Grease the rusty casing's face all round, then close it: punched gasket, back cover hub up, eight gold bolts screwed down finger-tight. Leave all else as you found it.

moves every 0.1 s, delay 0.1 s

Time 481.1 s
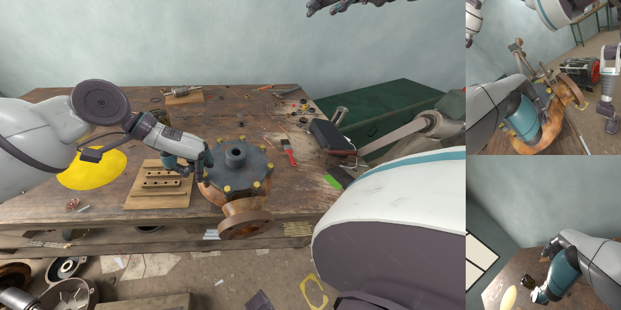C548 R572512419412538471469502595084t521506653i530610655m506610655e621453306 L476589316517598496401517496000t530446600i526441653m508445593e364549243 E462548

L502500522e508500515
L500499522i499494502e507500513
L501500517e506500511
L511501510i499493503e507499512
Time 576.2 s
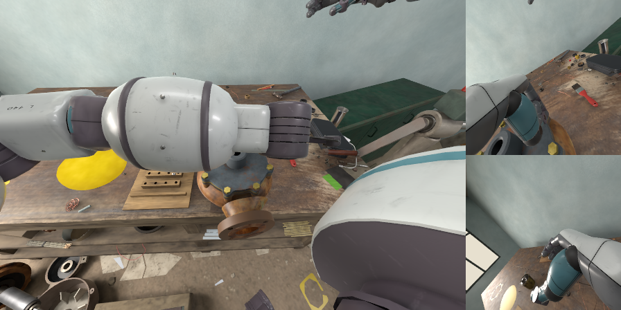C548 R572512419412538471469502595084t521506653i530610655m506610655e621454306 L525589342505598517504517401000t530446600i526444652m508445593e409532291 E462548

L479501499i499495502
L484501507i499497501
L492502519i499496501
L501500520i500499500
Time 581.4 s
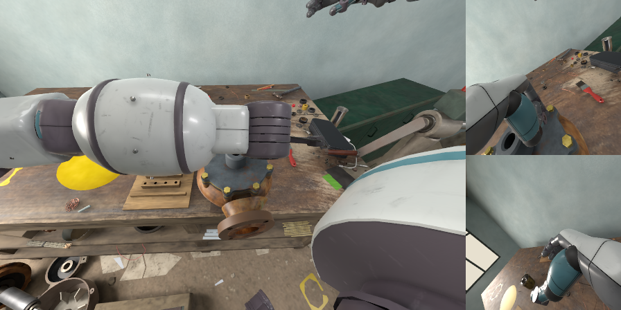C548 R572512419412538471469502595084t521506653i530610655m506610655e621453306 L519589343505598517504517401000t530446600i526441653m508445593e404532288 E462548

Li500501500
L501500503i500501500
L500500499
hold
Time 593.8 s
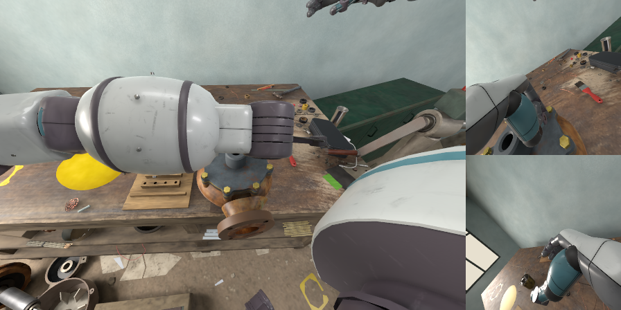C548 R572511419412538471469502595084t521506653i530610655m506610655e621453306 L519589342504598517504517401000t530446600i526441653m508445593e404532288 E462548

L505501516
L513500503
L519500497e517497510
L522499498
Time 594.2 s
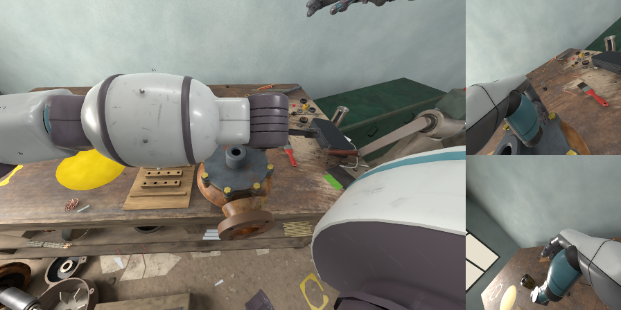C548 R572512419412538471469502595084t521506653i530610655m506610655e621453306 L521589347504599517504516401000t530446600i526439654m508445593e407532290 E462548

L522501499i500501500
L518503500
L510502491i500499500
L502500481i500501500
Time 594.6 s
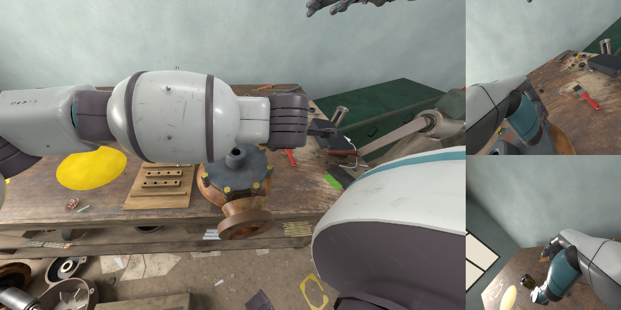C548 R572512419412538471469502595084t521506653i530610655m506610655e621453306 L528589347504599517504516401000t530446600i526440654m508445593e413532294 E462548

L494499484e493497496
L488499496
L483500502
L480502501
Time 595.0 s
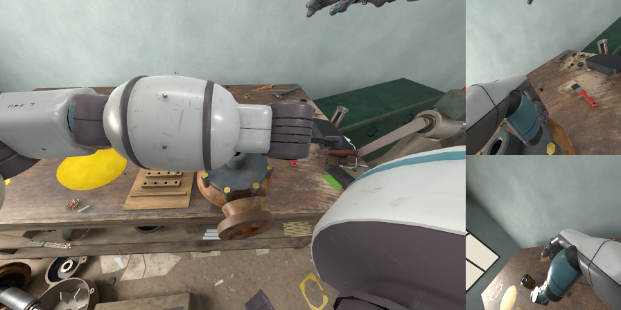C548 R571512419412538471469502595084t521506653i530610655m506610655e621454306 L526589343504598517504517402000t530446600i526442653m508445593e410532292 E462548

L479501500i500499500
L482500500
L489500511e491497495
L496500520
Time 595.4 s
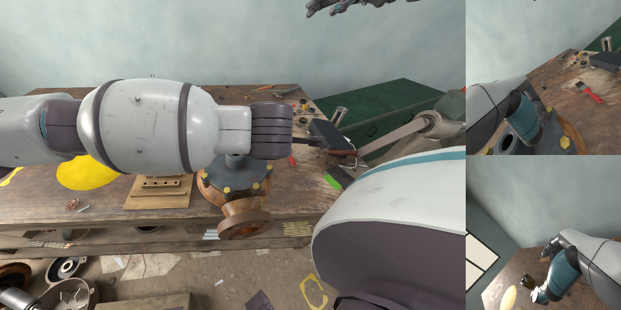C548 R572512419412538471469502595084t521506653i530610655m506610655e621454306 L519589342505598517504517401000t530445600i526442653m508445593e404532288 E462548

L500500518i500501500
L501500508
Li500501500
hold
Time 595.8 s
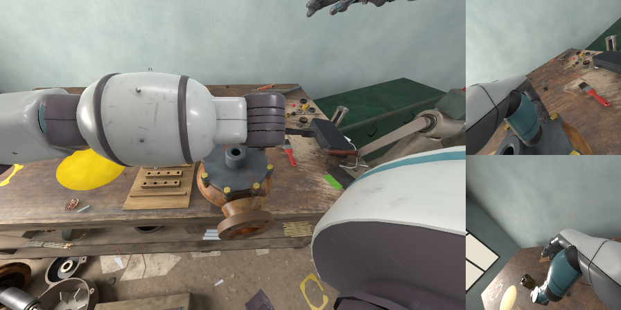C548 R572512419412538471469502595084t521506653i530610655m506610655e621453306 L518589348504599516504516401000t530445600i526442653m508445593e404532288 E462548

Li500499500
Li500499500
hold
L500498500i500499500
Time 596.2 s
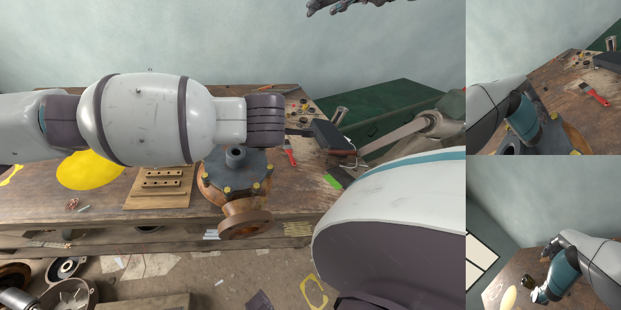C548 R572512419412538471469502595084t521506653i530610655m506610655e621453306 L518589348504598517504517401000t530446600i526441653m508445593e404532288 E462548

L499495500
L499489500
L500485501
L500483502500502500500e496487497
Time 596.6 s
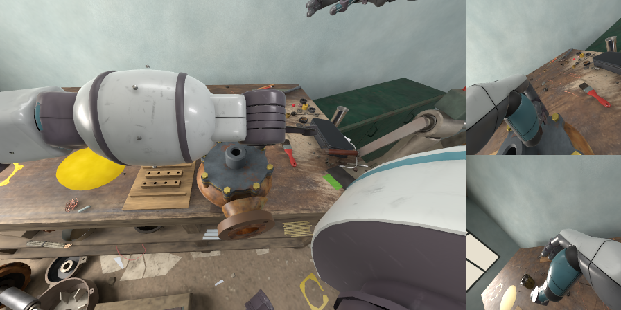C548 R572512419412538471469502595084t521506653i530610655m506610655e621453306 L518586348504598517504517401000t530446600i526441653m508445593e404530288 E462548

L499484503500506500500e492488494
L497489505500511500500
L495496507500516500500
L494500508499519500500
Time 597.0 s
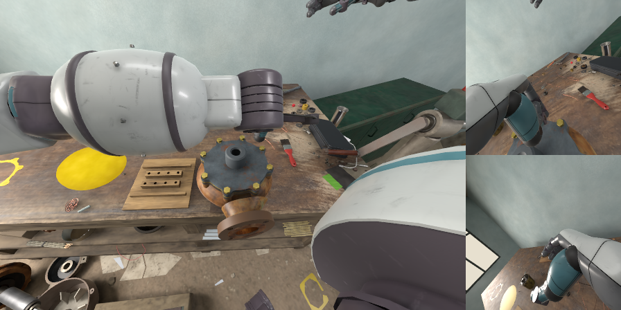C548 R572512419412538471469502595084t521506653i530610655m506610655e621453306 L517581349506598516493517402000t530446600i526441653m508445593e399527285 E462548

L494501509499520500500
L495501509499520500500
L495501509500520500500e484500487
L495501509500520499500
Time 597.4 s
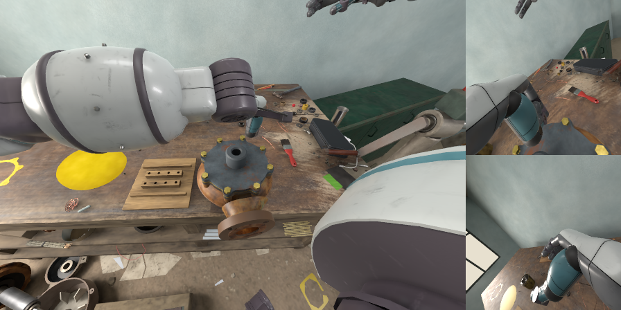C548 R572512419412538471469502595084t521506653i530610655m506610655e621453306 L516581353509599513467516407000t530446600i526441653m508445593e393528280 E462548

L495500509499520499500
L494501510499520499500
L494500510499520500500
L495501509499520500500
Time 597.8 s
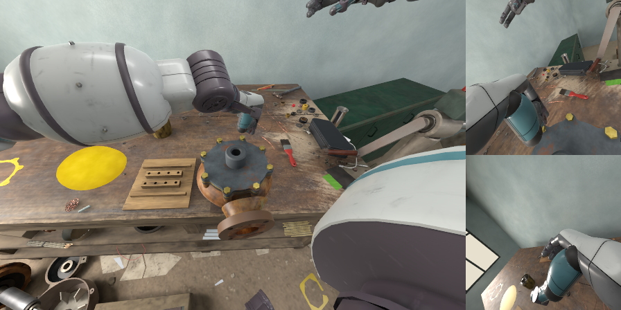C548 R572512419412538471469502595084t521506653i530610655m506610655e621453306 L513581356513599510443516420000t530446600i526441653m508445593e390528277 E462548

L495501509499520499500
L495501510499519499500
L495501510500519499500
L496501510500520500500
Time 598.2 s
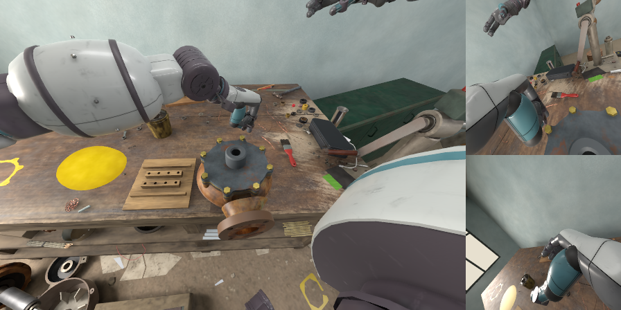C548 R572512419412538471469502595084t521506653i530610655m506610655e621453306 L512581360516599506423516438000t530446600i526441653m508445593e390532277 E462548

L496502509499520500500
L496502509499519500500
L496504509499518500500e513521510
L497509507500514500500e511516508
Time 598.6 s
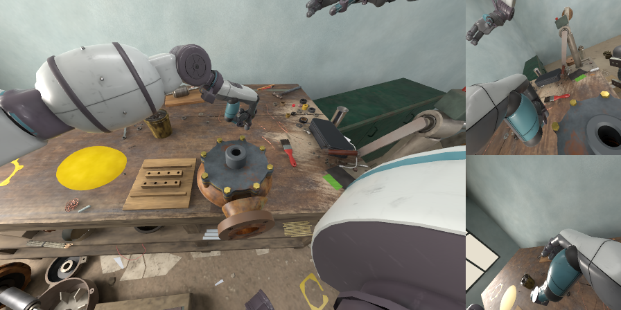C548 R572512419412538471469502595084t521506653i530610655m506610655e621453306 L510581363517598502409517461000t530446600i526441653m508445593e394542281 E462548

L498513504500508500500
L499510501
hold
hold
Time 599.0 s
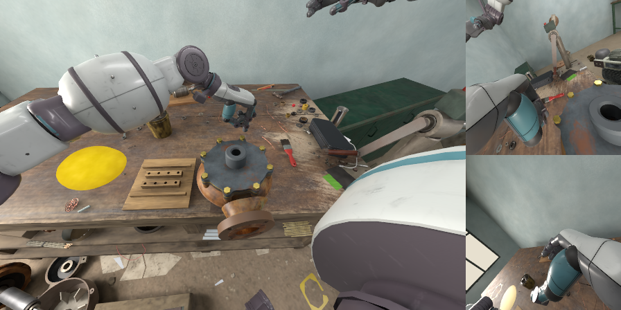C548 R572512419412538471469502595084t521506653i530610655m506610655e621453306 L509585365518598500406517471000t530446600i526441653m508445593e396546282 E462548

hold
hold
L498505501
L497509502
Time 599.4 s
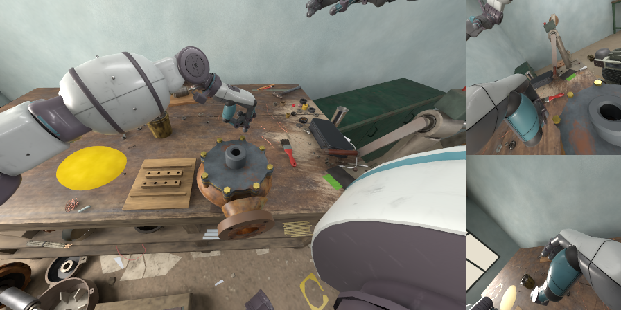C548 R572512419412538471469502595084t521506653i530610655m506610655e621453306 L509586365517598500406517470000t530446600i526441653m508445593e396546282 E462548

L497510501
L499506499
L499504493
L499502487
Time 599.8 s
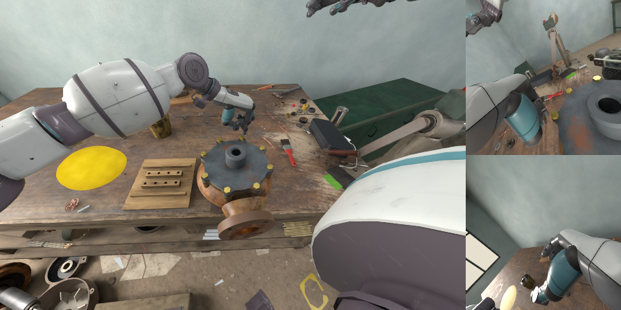C548 R572512419412538471469502595084t521506653i530610655m506610655e621453306 L508589364517598500406517470000t530446600i526441653m508445593e395548281 E462548

L500500481
L503500479i500499501e491495493
L507501478i500502500
L504500482i501506498
